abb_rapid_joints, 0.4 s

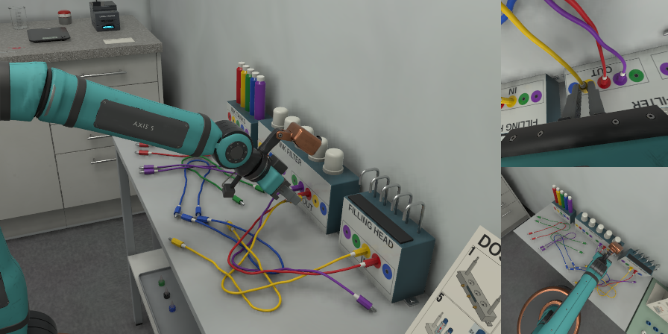R joints -5 -10 124 -2 21 2, 677 48 89, 70 5 -71, -7 100 0, 13. Camera 240 -906 710, 29 84 -46, 95 -32 2
MoveAbsJ [-4.7,-10.1,124.4,-2.0,20.7,2.4], vmax, fine, tool0;
g_MoveTo 13.2;

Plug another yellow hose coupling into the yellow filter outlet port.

MoveAbsJ [-5.0,-9.0,123.9,-1.2,20.0,1.8], vmax, fine, tool0;
g_MoveTo 0.2;
